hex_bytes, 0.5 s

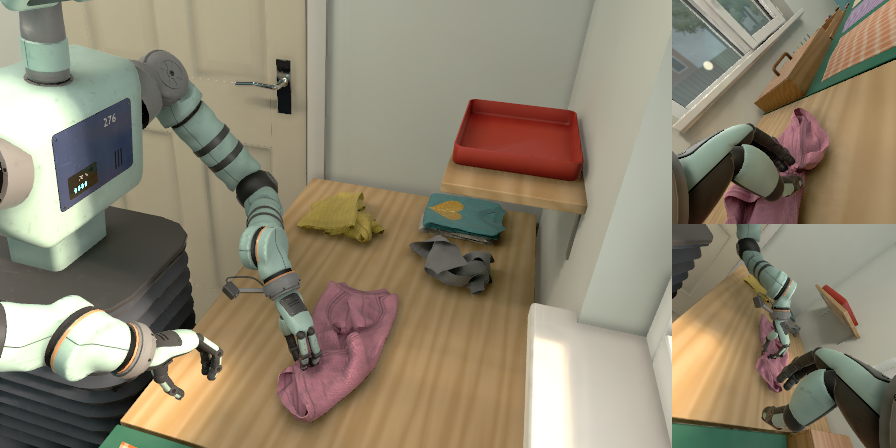R -182 585 545, 18 98 6, 70 -18 69, 33, tips 12 17 104, 18 63 105, 3 63 105. L -41 695 699, 13 98 -16, -59 21 78, 13, tips 13 -25 104, 18 -51 106, 4 -51 105. Base. Camera 723, 1 52 86, 100 -2 0

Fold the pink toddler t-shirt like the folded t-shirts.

80080080080080080095F8008008008008008008008008007FD7E880D800800800FFF8017CB8028028707F580085D803800800800
